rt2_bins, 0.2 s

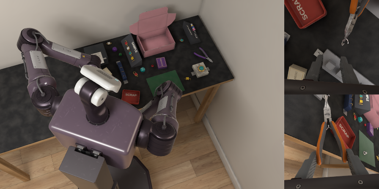R 276 25 58, 81 7 -58, 56 -38 74, 56. L 371 159 83, 13 -6 -99, -93 33 -15, 34. Base. Camera -263 -248 1521, 43 13 -90, 33 -95 2

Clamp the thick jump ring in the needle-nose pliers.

0 140 125 137 128 128 128 147 137 130 131 121 121 153 177 128 128 128
